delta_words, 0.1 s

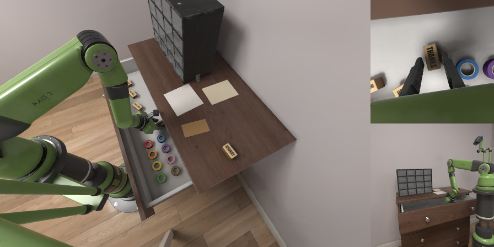R -136 678 342, 43 84 34, 62 0 -79, 42. Camera 698, 0 89 46, 100 0 0

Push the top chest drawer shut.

R up 8 tipaway 0
